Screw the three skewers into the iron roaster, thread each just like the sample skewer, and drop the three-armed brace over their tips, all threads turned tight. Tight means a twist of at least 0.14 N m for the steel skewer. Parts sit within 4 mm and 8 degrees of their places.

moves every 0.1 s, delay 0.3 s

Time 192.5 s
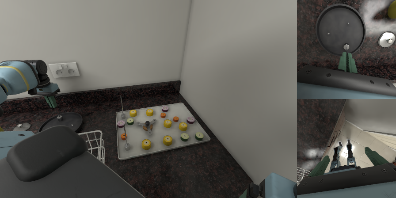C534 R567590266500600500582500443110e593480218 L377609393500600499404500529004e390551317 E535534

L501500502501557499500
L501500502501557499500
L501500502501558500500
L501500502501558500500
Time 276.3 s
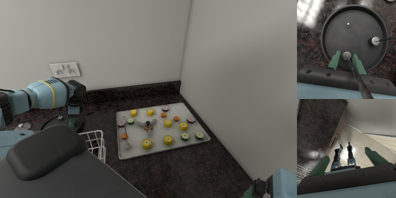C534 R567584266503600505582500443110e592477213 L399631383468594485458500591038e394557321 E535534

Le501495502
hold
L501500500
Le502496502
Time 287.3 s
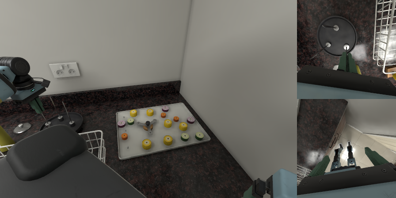C534 R567584266503600505582500443110e592477212 L376600369501600500490500401004e376560293 E535534

hold
L500500500
hold
hold
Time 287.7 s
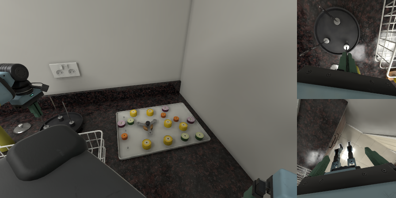C534 R567584265503600505582500443110e592477212 L375604370501600500493500400004e376560293 E535534

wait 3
L501498501
L501497501
hold
hold
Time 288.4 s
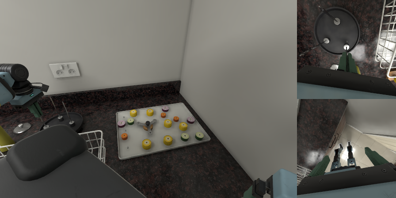C534 R567584265503600505582500443110e592477212 L375604370501600500492500400004e376560293 E535534

hold
L501500499
L503501499
L505502499
L505503500
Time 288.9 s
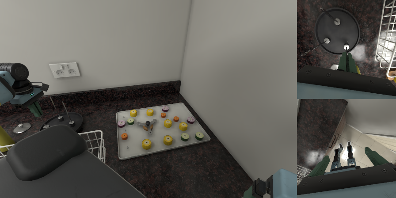C534 R567584265503600505582500443110e592477212 L375604370501600500493500400004e376560293 E535534

L505502500
L505502500
L504503499
L502505499
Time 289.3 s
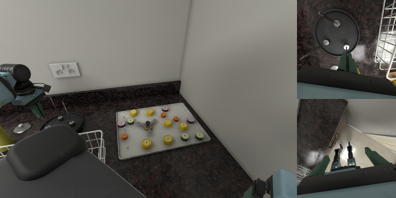C534 R567584265503600505582500443110e592477212 L378605370501600500493500400004e376560293 E535534

L501505499500503500500
L501504500500510500500
L501502500500516500500
L500503500500518500500
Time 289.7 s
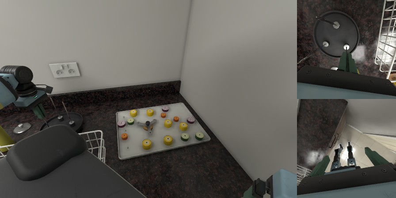C534 R567584265503600505582500443110e592477212 L378607370500600500491500400004e376561292 E535534

L500504500500517500500e500503499
L500504500500514500500
L500504500500511500500
L500505500500510500500
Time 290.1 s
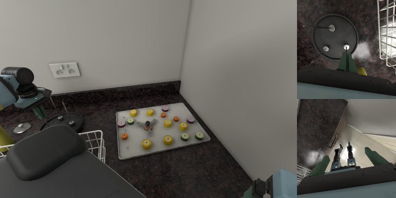C534 R567584266503600505582500443110e592477212 L379608370500600500464500407004e376561292 E535534

L499506500501507500500
L499500500500499500500
hold
L500500500
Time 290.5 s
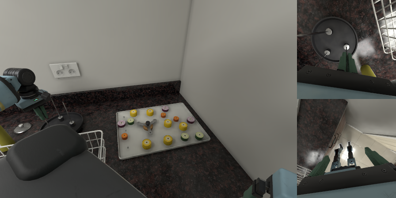C534 R567584266503600505582500443110e592477213 L379609370500600500453500412004e376561293 E535534

hold
hold
hold
L500496500501522500500
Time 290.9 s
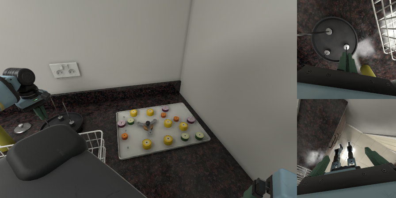C534 R567584266503600505582500443110e592477213 L379609370500600500455500411004e376560293 E535534

L500496500502545500500
L500496501502553500500e499500498
L501496501502554500500e500502499
L501496501502554500500e499500498
L501496501502554499500e499499498
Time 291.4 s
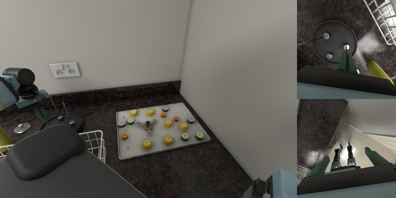C534 R567584266503600505582500443110e592477212 L379609370500600499416500446004e376560292 E535534

L501496500502553499500e499499497
L501496500502553499500e499499497
L501496500502554499500e499500498
L501496500502554499500e499500498
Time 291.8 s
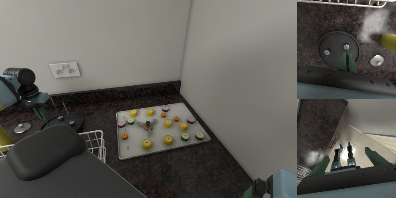C534 R567584266503600505582500443110e592477212 L379609370500600500403500523004e376559292 E535534

L501496500501554500500e499499499
L501496499501554500500e499498499
L501496499501554500500e499498499
L501496499501554500500e499499499
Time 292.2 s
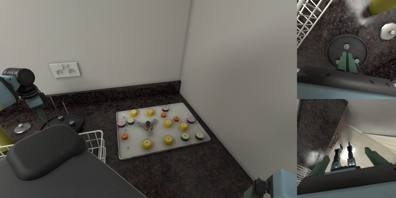C534 R567584266503600505582500443110e592477212 L379609370500600500450500587004e376559292 E535534

L501496499502553500500e499499499
L501496499502553500500e499499498
L501496499502554500500e499499498
L500496499502554500500e499500498
